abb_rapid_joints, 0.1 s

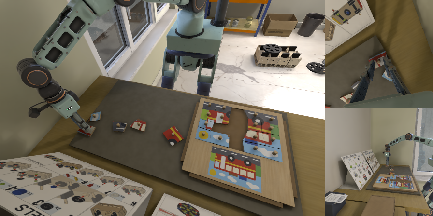R joints 29 67 3 49 -2 64 -11, 628 -313 50, 1 1 -100, -28 -96 -1, 31. Torso joints 369. Base. Camera 825 151 576, -57 -25 -78, -32 94 -7
MoveAbsJ [29.1,66.9,2.7,49.2,-1.8,63.8,-10.7], vmax, fine, tool0;
g_MoveTo 30.7;
Set_torso [368.8];
Set_base [0.0,0.0,0.0];

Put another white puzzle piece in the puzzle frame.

MoveAbsJ [29.0,67.4,2.6,49.2,-1.8,63.2,-10.7], vmax, fine, tool0;
